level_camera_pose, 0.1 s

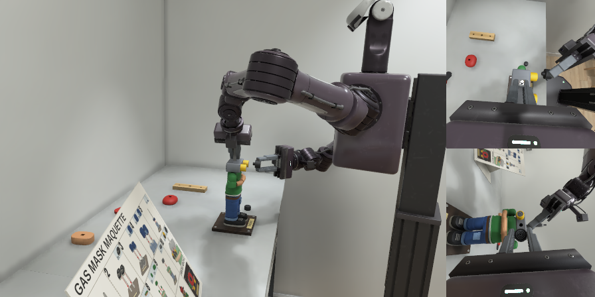R 135 326 1195, -88 -1 -47, 0 -100 1, 25. L 48 288 1171, 12 82 56, 98 0 -21, 9. Base. Camera 536, 1 22 97, 100 -3 0
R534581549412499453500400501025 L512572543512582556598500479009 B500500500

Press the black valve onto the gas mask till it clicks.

R534581548412499453500400501000 L512572543512582556598500479000
